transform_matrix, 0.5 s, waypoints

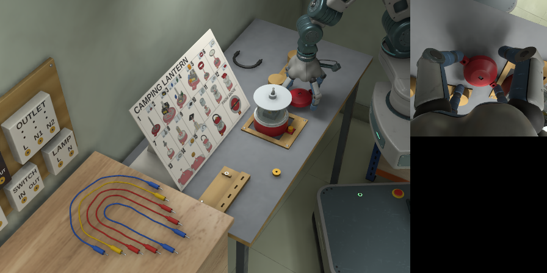R 369 -142 41, 0 0 -100, 89 46 0, 103, tips 0 -54 157, 66 0 158, 0 67 158, -66 0 158. Base. Camera 673 1286 1370, 1 -68 -73, -100 2 -3
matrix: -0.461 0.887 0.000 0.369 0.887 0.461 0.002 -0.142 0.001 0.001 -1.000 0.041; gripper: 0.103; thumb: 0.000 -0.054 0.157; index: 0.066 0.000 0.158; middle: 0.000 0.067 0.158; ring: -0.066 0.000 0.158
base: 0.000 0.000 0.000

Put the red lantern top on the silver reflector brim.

matrix: -0.647 0.763 0.009 0.389 0.763 0.647 0.007 -0.124 0.000 0.011 -1.000 0.181; gripper: 0.089; thumb: 0.000 -0.044 0.155; index: 0.067 0.000 0.157; middle: 0.000 0.053 0.158; ring: -0.067 0.000 0.158
